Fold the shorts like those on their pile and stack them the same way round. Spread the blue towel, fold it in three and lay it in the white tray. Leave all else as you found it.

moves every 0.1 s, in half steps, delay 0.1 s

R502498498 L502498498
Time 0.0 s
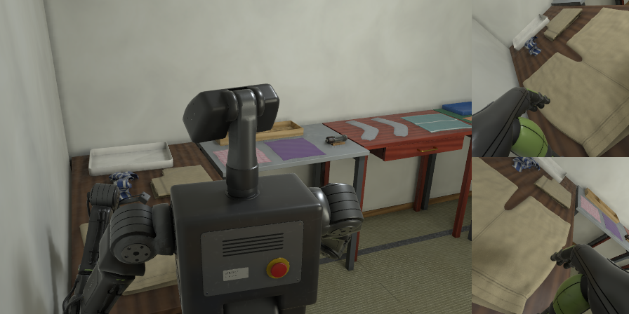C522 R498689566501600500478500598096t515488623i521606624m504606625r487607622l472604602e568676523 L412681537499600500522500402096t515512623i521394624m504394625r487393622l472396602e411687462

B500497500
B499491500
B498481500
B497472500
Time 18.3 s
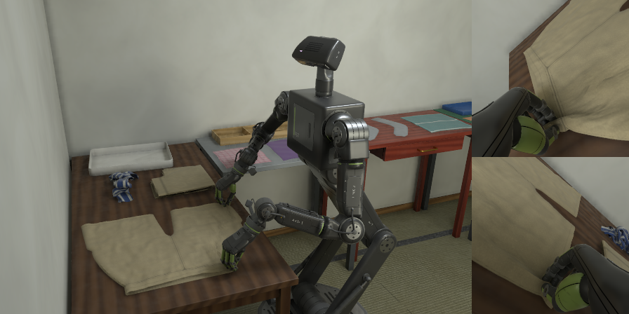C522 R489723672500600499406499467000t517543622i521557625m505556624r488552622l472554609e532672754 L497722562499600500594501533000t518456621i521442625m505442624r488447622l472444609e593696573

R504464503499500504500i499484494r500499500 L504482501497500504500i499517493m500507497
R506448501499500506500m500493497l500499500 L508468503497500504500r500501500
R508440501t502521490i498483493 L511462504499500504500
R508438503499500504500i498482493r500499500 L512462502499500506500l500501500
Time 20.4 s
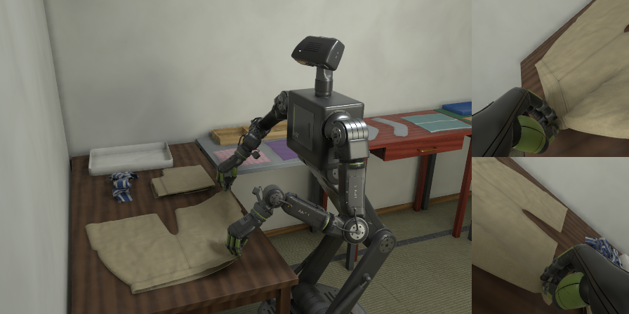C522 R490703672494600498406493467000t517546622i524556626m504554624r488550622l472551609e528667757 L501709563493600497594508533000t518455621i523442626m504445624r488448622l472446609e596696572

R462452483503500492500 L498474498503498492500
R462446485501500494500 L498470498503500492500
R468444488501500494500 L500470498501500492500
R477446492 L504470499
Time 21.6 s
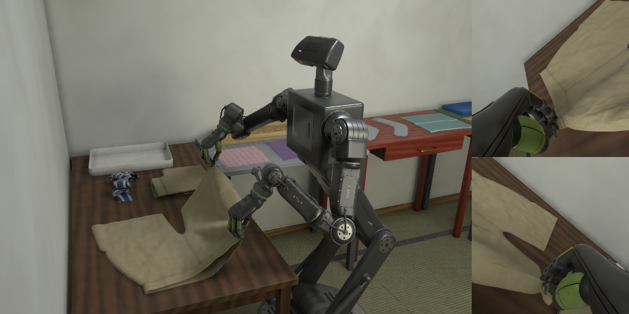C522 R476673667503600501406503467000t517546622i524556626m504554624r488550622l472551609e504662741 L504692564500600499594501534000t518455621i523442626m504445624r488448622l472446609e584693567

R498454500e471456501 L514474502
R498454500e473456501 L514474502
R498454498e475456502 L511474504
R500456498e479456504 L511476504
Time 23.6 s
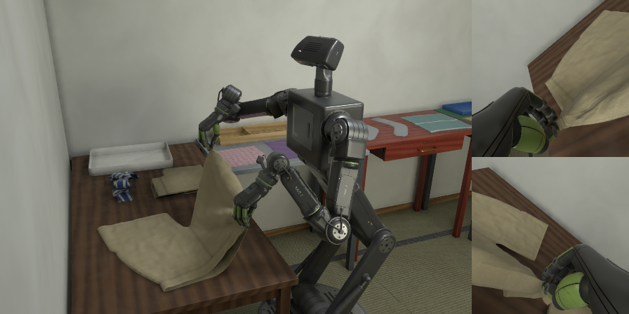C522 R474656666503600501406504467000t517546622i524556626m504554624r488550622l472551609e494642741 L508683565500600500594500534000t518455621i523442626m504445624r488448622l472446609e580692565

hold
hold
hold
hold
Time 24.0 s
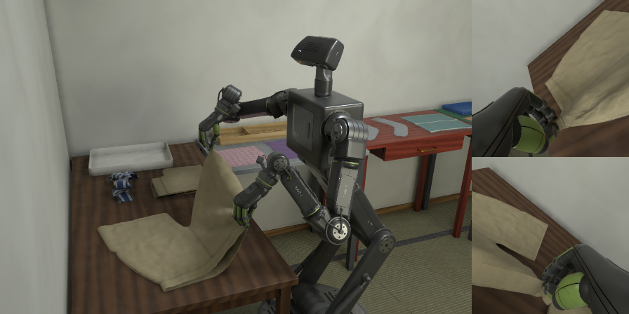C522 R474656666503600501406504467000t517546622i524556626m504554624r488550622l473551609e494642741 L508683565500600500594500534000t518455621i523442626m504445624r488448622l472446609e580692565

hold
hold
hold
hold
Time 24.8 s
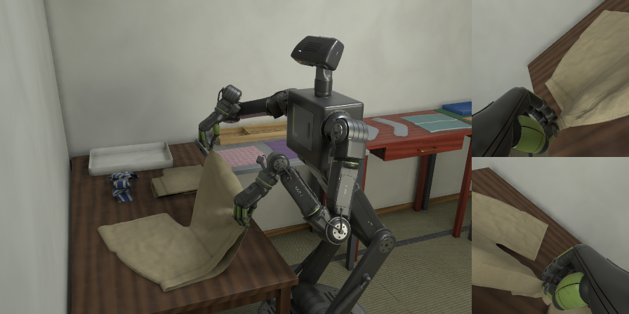C522 R474656666503600501406504467000t517546622i524556626m504554624r488550622l472551609e494642741 L508683565500600500594500534000t518455621i523442626m504445624r488448622l472446609e580692565

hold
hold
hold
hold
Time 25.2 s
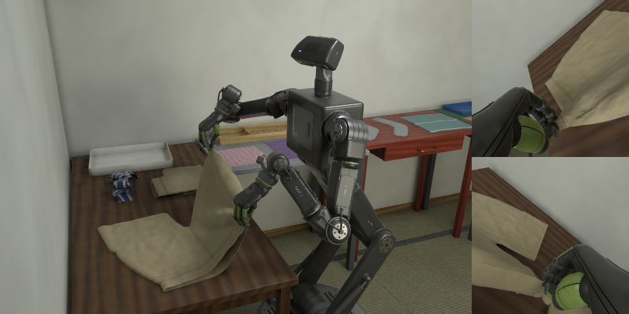C522 R474656666503600501406504467000t517546622i524556626m504554624r488550622l472551609e494642741 L508683565500600500594500534000t518455621i523442626m504445624r488448622l472446609e580692565

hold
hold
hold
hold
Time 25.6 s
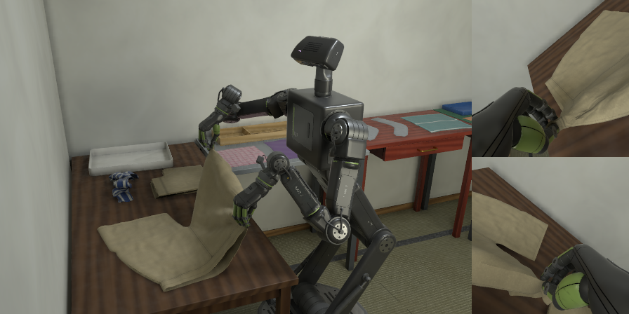C522 R474656666503600501406504467000t517546622i524556626m504554624r488550622l473551609e494642741 L508683565500600500594500534000t518455621i523442626m504445624r488448622l472446609e580692565

B502499501
B511497506
B524494514
B536491521
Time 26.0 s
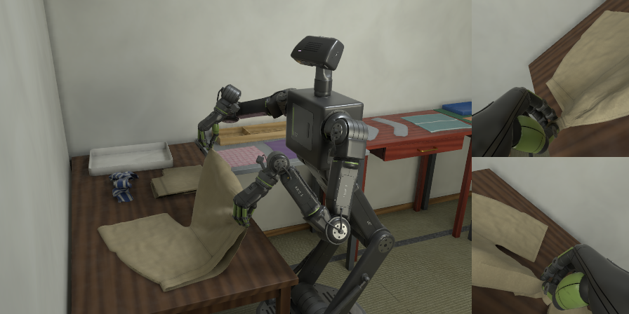C522 R473655665503600501406503466000t517546622i524556626m504554624r488550622l472551609e491642741 L507682564499600499594501535000t518455621i523442626m504445624r488448622l472446609e578692565

B545489526
B548488527
B546488526
B538490522
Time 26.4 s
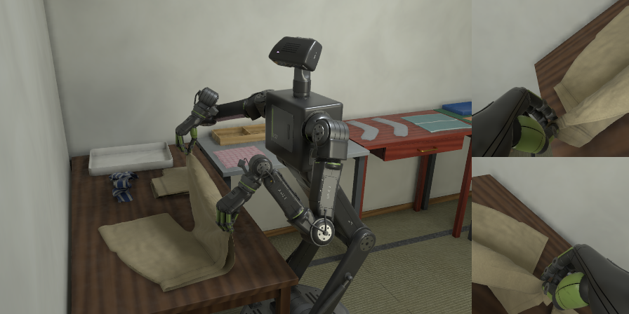C522 R450656653504600501409504459000t517546622i524556626m504554624r488550622l473551609e467642731 L492683556500600500591500542000t517455621i523442626m504445624r488448622l472446609e566692563

B527493516
B513497508
hold
R510494502
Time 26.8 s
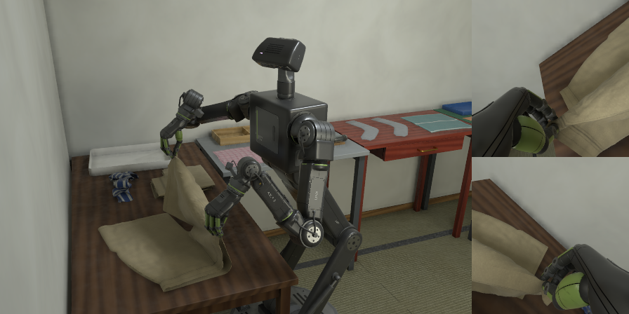C522 R440656647503600502411504455000t517546622i524556626m504554624r488550622l473551609e450642725 L486683552500600500589500546000t517455621i523442626m504445624r488448622l472446609e558692561

hold
hold
hold
hold
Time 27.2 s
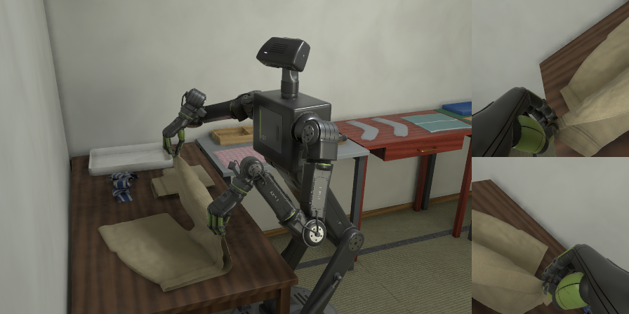C522 R441656648503600502411503455000t517546622i524556626m504554624r488550622l473551609e451642725 L487683552500600500589500546000t517455621i523442626m504445624r488448622l472446609e558692561

hold
hold
hold
hold
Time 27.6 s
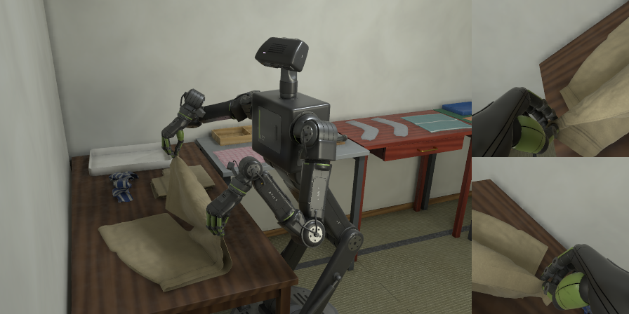C522 R441656648503600501411504455000t517546622i524556626m504554624r488550622l473551609e451642725 L487683552500600500589500546000t517455621i523442626m504445624r488448622l472446609e558692561

hold
hold
hold
hold
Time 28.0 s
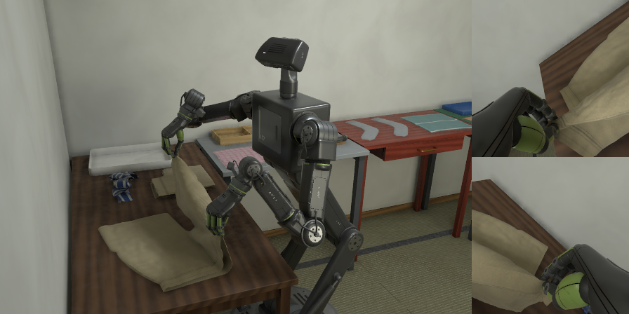C522 R441656648503600502411504455000t517546622i524556626m504554624r488550622l473551609e451642725 L487683552500600500589500546000t517455621i523442626m504445624r488448622l472446609e558692561

hold
L502498500
hold
hold
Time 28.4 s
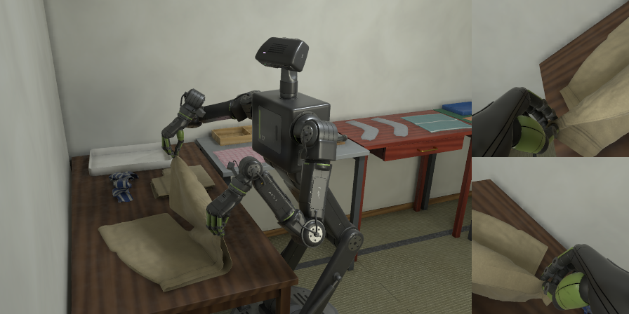C522 R441656648503600501411504455000t517546622i524556626m504554624r488550622l473551609e451642725 L487683552500600500589500546000t517455621i523442626m504445624r488448622l472446609e558692561

hold
hold
hold
hold
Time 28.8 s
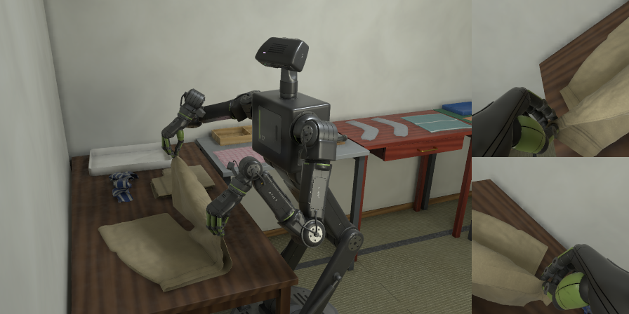C522 R441656648503600502411504455000t517546622i524556626m504554624r488550622l473551609e451642725 L487683552500600500589500546000t517455621i523442626m504445624r488448622l472446609e558692561

hold
hold
hold
hold
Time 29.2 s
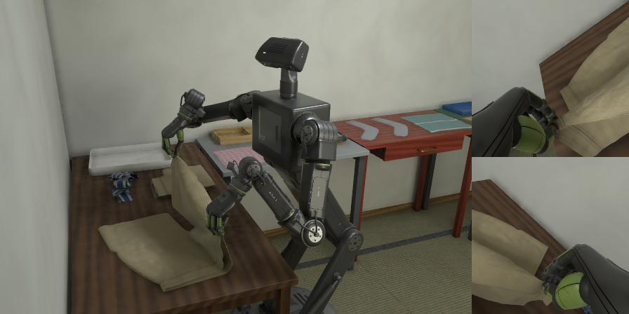C522 R441656648503600502411504455000t517546622i524556626m504554624r488550622l473551609e451642725 L487683552500600500589500546000t517455621i523442626m504445624r488448622l472446609e558692561

hold
hold
hold
hold
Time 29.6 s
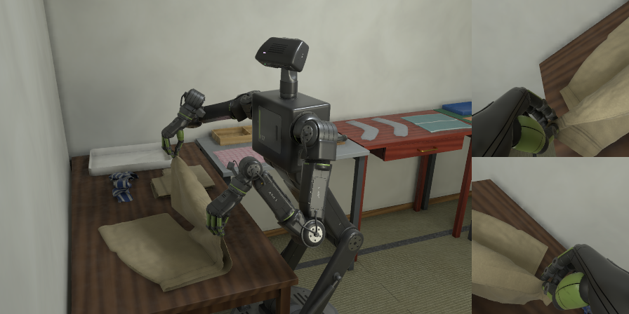C522 R441656648503600502411504455000t517546622i524556626m504554624r488550622l473551609e451642725 L487683552500600500589500546000t517455621i523442626m504445624r488448622l472446609e558692561

R500498500
R492500499 L493498503
R480502499e502490513 L485500505500502498500
R464506498e502482513 L474502508503502496500
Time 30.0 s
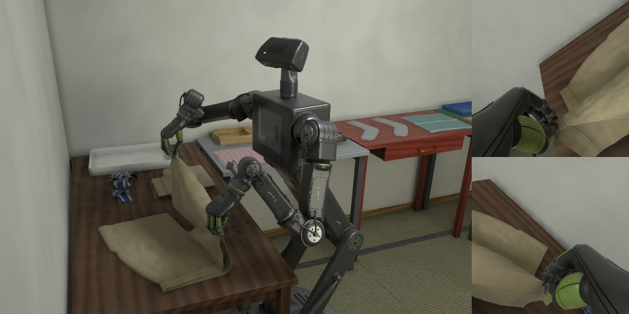C522 R440656647503600502411504455000t517546622i524556626m504554624r488550622l473551609e451642725 L486683552500600500589500546000t517455621i523442626m504445624r488448622l472446609e558692561

R452508496e502488513 L466504508
R446510493 L464506506503500496500
R447512489 L465506500
R454516484 L470508495502502498500
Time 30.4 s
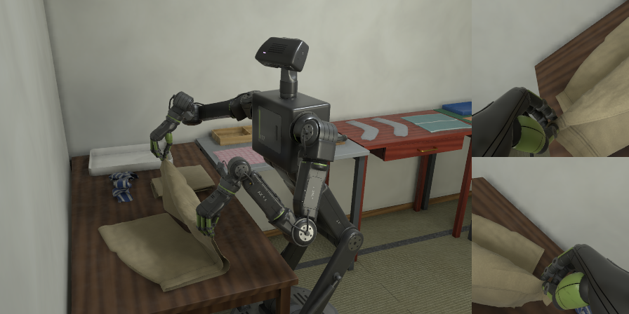C522 R429659646504600502411504455000t517546622i524556626m504554624r488550622l473551609e451640727 L478684553503600502589497545000t517455621i523442626m504445623r488448622l472446609e551690561

R456516482500500500500 L475508492503502496500
R457520480 L478510488501500496500
R457524476500500498500 L478514488501500496500
R457526476 L478516486503500496500
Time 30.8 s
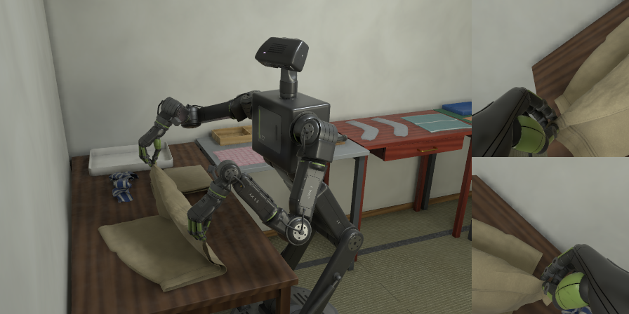C522 R419664642504600502411505455000t517546622i524556626m504554624r488550622l472551609e450642723 L472687551506600503589494544000t517455621i523442626m504445623r488448622l472446609e547689561

R457528476502500500500 L478516486
R459530477502500500500e495520469 L478518488502500498500
R461530479500502498500 L478518488503500496500
R461532479 L478518488501500496500
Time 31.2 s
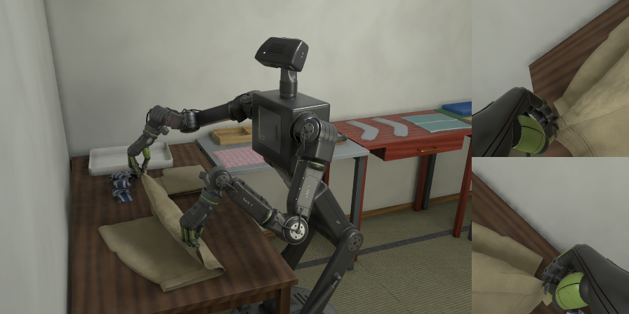C522 R409671637506600503411507455000t517546622i524556626m504554624r488550622l473551609e448645716 L467691549509600505589490544000t517455621i523442626m504445623r488448622l472446609e544688561

R461532481500500500500 L480518488501500496500
R463534481 L480520488503500496500
R463536479500500498500 L480520488
R465538480 L479522490501500496500
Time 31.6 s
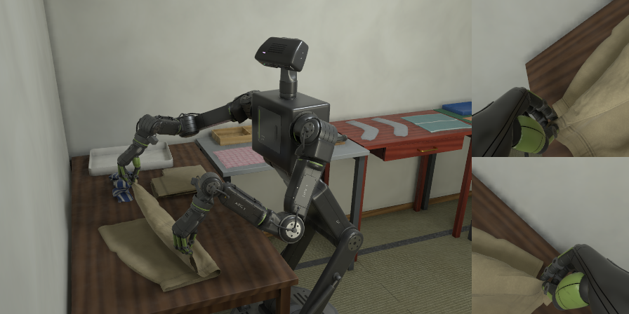C522 R400679632507600504411508455000t517546622i524556626m504554624r488550622l472551609e448648710 L462696546512599506589486544000t517455621i523442626m504445623r488448622l472446609e541686560

R465538482502500500500 L481522491501500496500
R468540484502500500500 L483520491503500496500
R474538485500500498500 L485520491
R480540488 L489520494500500498500
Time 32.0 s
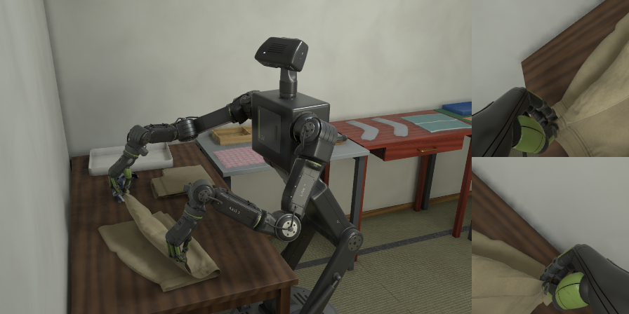C522 R392688628509599505411510456000t517546622i524556626m504554624r488550622l472551609e447650703 L458701544515599508588483544000t517455621i523442626m504445623r488448622l472446609e539685560

R479542490 L491522494
R481548491 L491524494500498498500
R481550491 L491524494
R483550491 L490524496502500500500
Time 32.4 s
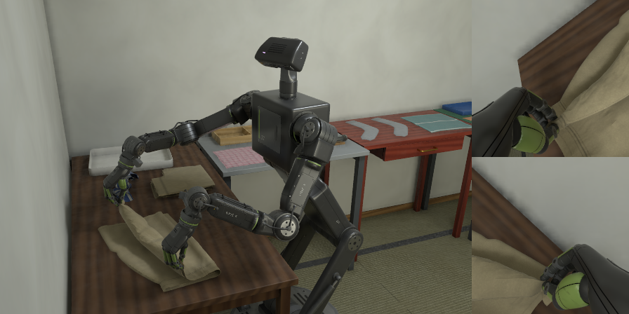C522 R388698626510599505411511456000t517546622i524556626m504554624r488550622l473551609e448653698 L455707543517598508588481544000t517455621i523442626m504445623r488448622l472446609e537685561

R485548491 L493522495e500496490
R487544492 L495520495500500498500e501492484
R491536494 L497516495e498492486
R494524497 L498512500e497496493
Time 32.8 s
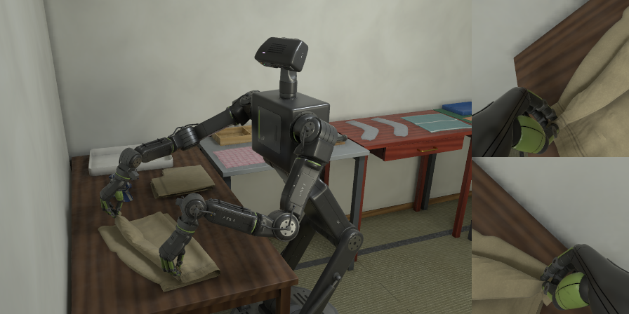C522 R384709624510599505411511455000t517546622i524556626m504554624r488550622l473551609e449656693 L453712542518598509588480544000t517455621i523442626m504445623r488448622l472446609e537684559

R496516497 L500508500502500498500
R498506498 L500502500
L500498500500500500500
hold
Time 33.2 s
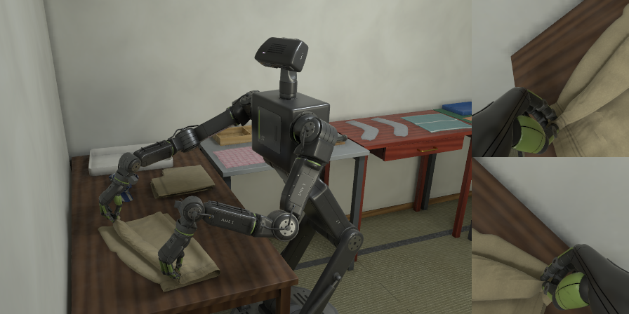C522 R383712624509599505411511455000t517546622i524556626m504554624r488550622l473551609e449657691 L452714541519598510587479544000t517455621i523442626m504445623r488448622l472446609e537684558

hold
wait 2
R504496503
hold
hold
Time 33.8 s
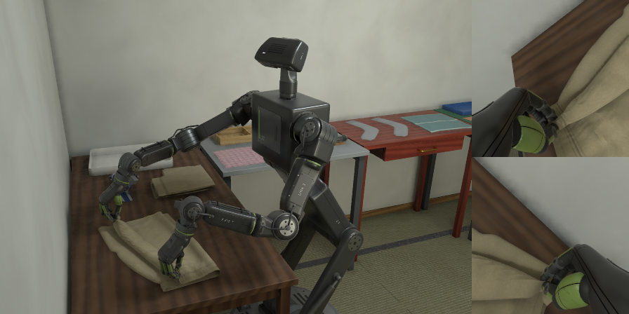C522 R383712624509599505411510456000t517546622i524556626m504554624r488550622l472551609e449657691 L452713541519598509587479544000t517455621i523442626m504445623r488448622l472446609e537684558

R502496500
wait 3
R507504507 L502500502500500502500
R510510512 L502504502497500504500
R512512514 L503504505497500504500
R512510512t502521490 L503504505497500504500
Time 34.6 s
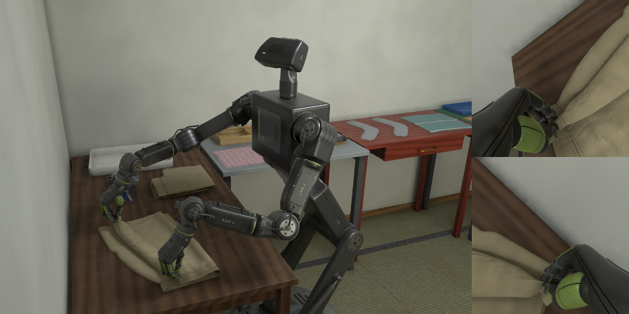C522 R384713625509599505411510456000t517546622i524556626m504554624r488550622l473551609e450658693 L452714541517598509588481544000t517455621i523442626m504445623r488448622l472446609e538684559

R508508510t501514494i496487495m500496498r500502500l500502500 L502502502499500504500t500486494i497514495m500503499r500499500l500498500
R505500505500500502500t499499500i497496498m500503500r500508500l499508500 L502500500499500504500t499501500i498504498m500497501r499494500l500494500
Rt498488502i497503499m500507501r500510500l500508500 L504498501499500504500t498511503i498498500m500494502r500493500l501493500
Rt499487503i498503499 Lt498515503i499496500m500491502r500492500l500492500
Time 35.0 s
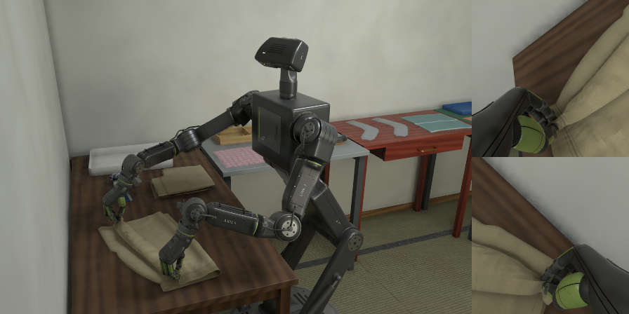C522 R385715627509600504411510455000t516545622i523558626m504555625r488553622l472554609e451660695 L452715542515599508588483544000t517455622i522441626m504445624r488446622l472444609e539685559

R504498501t500484502i499508499m500508500r500508500l500509500 L502498500498500502500t499516502i499493500m500492501r500492500l500492500
R504498501500500502500t500491501i500506500m500505500r500506500l500507500 L502498500497500504500t500508501i500495500l500494500
Rt500494500i500507500m500506500r500507500l500508500 Lt500505500i500495500m500496500r500494500l500494500
R504498501t500496500i500505500m500505500r500506500l500507500 L504498501499500504500t500504500i500495500m500495500r500494500l500494500
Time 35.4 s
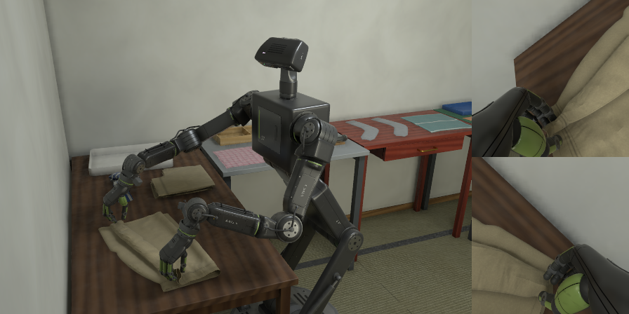C522 R385715627508600504411509456020t515529624i521564625m504564625r488564622l472565609e451660696 L452715542513599506589486544021t515472625i521436625m504435625r487436621l472434609e540686559

R504498501498500502500t500495500i500505500m500506500r500506500l500507500 Lt500504500i500495500m500495500r500494500l500494500
Rt500495500i500504500m500505500r500505500l500505500 L504498501500500502500t500504500i500496500m500496500r500496500l500496500
Rt500495500i500505500m500505500r500505500l500505500 L504498503498500502500t500505500i500495500m500495500r500495500l500495500
R502496500t500495500i500505500m500505500r500505500l500505500 L502498502497500504500t500505500i500496500m500496500r500496500l500496500
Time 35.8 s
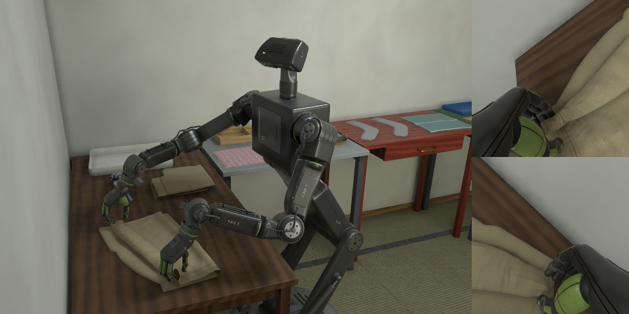C522 R386715627507600503411508455032t515523624i521570625m504571625r488571622l472573609e451660697 L453715542511599506589488544031t515476625i521430625m504430625r487429622l472427609e541686560

R504496501500500502500t500495500i500506500m500505500r500505500l500505500 L502498500t500506500i500495500m500495500r500495500l500495500
Rt500495500i500505500m500505500r500504500l500505500 L504498501499500504500i500496500m500496500r500496500l500496500
Rt500494500i500505500m500505500r500505500l500505500 Lt500506500i500494500m500494500r500494500l500495500
R504498501500500502500t500495500i500504500m500504500r500505500l500505500 L502498500500500502500l500496500
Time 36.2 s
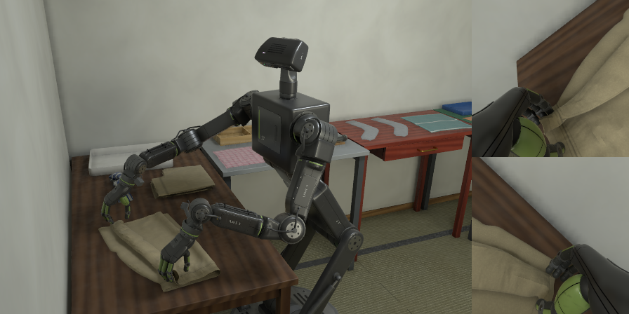C522 R386715627506600503411507455044t515518624i521577625m504577625r488577622l472579609e451660697 L453715542509600504589490544044t515483625i521424625m504424625r487423622l472421609e543687560

Rt500494500i500505500m500505500r500506500l501504500 L502498500498500502500t500506500i500494500m500494500r500494500l500494500
Rt500495500i500505500m500505500l501504500 L504498501497500504500
Rt500494500i500506500m500506500r500505500l501503500 Lt500506500i500494500m500494500r500494500l501497500
R504496503500500502500i500505500r500504500l500504500 L504498501499500504500t500505500l500496500
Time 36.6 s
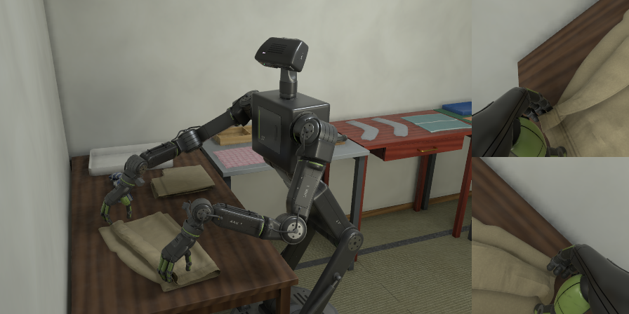C522 R386715627506600503411506455057t514511624i521583625m504583625r488584622l473585609e451661698 L453715542507600503589492544057t515489625i521417626m504417625r487417622l472414609e544688560

Rt501495500i500505500m500505500r500506500 Lt501506500i500495500m500494500r500494500l501497500
Rr500504500l500503499 L502498500500500502500
Rl500503499 Ll500498499
L502498500t500501500i500499500
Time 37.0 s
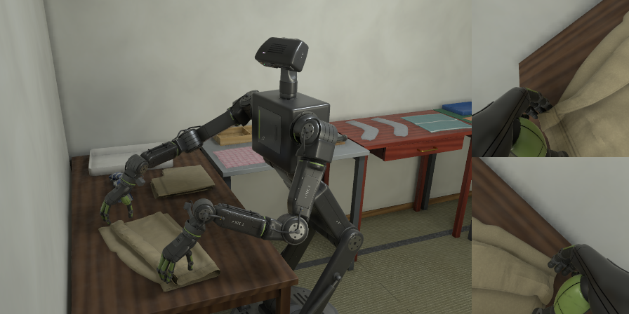C522 R386715627505600503411506455069t515505624i521589625m504589625r488590622l473590609e452661698 L453715542505600503589494544069t515495625i521411626m504411625r487410622l473410609e545688560

Rt500499500
hold
R504498499498500502500t500501500i500498500r500498500l500498501 L502496502498500502500i500499500r500504500l499499500
R511496494494496509500t500506500i500496500m500498500 L501492508494496509500t500493500i500503500m500502500r500506500l499501500
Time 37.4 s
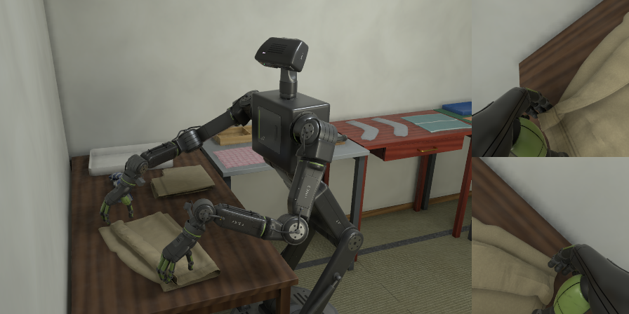C522 R386715627505600503411505455071t515504624i521589625m504590625r488590622l472592608e452661698 L453715542505600503589495544071t515496625i521410626m504410625r487409622l473412609e545688560

R520492489491492517500t500504500m500496500r500496500l500496501e509508528 L497488516491492517500t500496500i500504500m500505500r500504500
R530488481488492520500t500508500i500495500 L493484529488490520500t500497500i500504500
R537488476488492520500t500503500m500496500r500496500l500496500 L488482536488490520500t500494500i500503500m500502500r500503500l500503500
R539490472488490520500t500505500i500496500m500498500r500497500 L485484540488492520500t500497500i500503500m500503500r500502500l500502500e506510521
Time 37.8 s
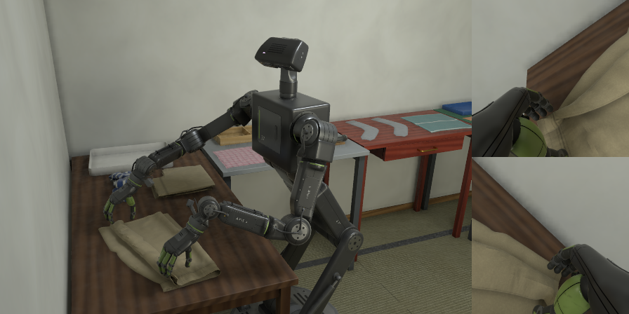C522 R391714623493600495413491451060t515511625i521584625m504586625r488586622l472588609e454663703 L451712547493600495586509550063t515492625i521414626m504414625r487414622l472413609e548691564

R537492474488490520500t500513499i500492500m500496500r500495500l500496500 L483488542489492518500t500493500i500504500r500505500l500504500e507506507
R535498476491492517500t500503500i500498500m500499500 L481498541491492517500t500498500i500504500m500505500r500503500l500502500e501502504
R534504480491492515500t500510499i500493500m500495500r500495500l500496500 L478506543491492515500t500494500m500502500r500505500l500504500e495500507
R532510481490492512500t500499500i500499500m500499500r500497500 L476514547492492513500t500485498i500508499m500505499r500503500l500502500e487498504
